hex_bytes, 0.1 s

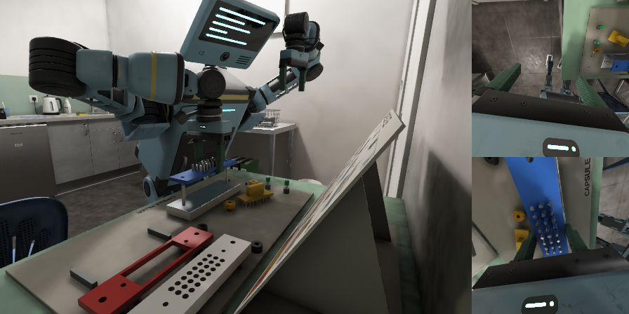R -67 177 646, 1 100 0, -86 1 50, 56. L 203 -40 940, 0 100 0, -71 0 -70, 110. Base. Camera 282, 0 23 97, 100 -2 0

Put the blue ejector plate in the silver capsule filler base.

7FE80080680080080095B800800800800800800000800800800
